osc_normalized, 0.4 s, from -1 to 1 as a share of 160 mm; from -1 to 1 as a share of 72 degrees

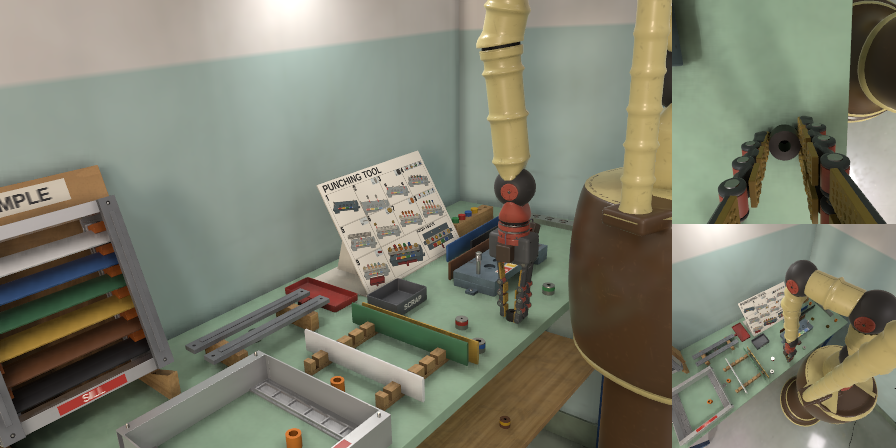R 278 158 844, -1 -1 -100, -94 -35 1, 26. Base. Camera -640 997 1483, 86 -40 -33, -44 -89 -7

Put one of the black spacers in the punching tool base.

[0.006, -0.001, 0.359, 0.000, 0.000, 0.000, 0.99, 0.000, 0.000, 0.000]
